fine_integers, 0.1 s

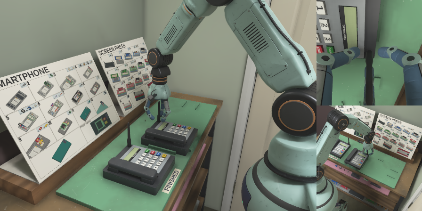R 431 -213 68, 0 0 -100, 85 -52 0, 36, tips 0 -26 147, 22 13 147, -22 13 146. Base. Camera 150 642 526, 29 -86 -41, -95 -32 2
43128,-21320,6781,-27398,-15332,23,3554,0,-2632,14702,2215,1264,14683,-2213,1267,14635,0,0,0

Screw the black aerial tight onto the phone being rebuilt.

43151,-21333,9386,-27407,-15336,14,7954,0,-4820,14698,4187,2477,14687,-4216,2401,14697,0,-12,0
